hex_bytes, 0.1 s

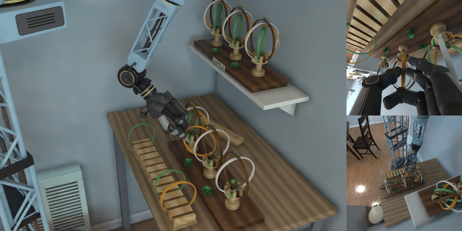R 34 755 1153, 66 70 -26, 38 -2 92, 5, tips 0 -17 176, 30 18 178, 0 11 177, -30 -25 119. Base. Camera 949, 0 51 86, 100 0 0

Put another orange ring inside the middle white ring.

7E1806834800800800FFF800800800800800800800800800800800800800800800
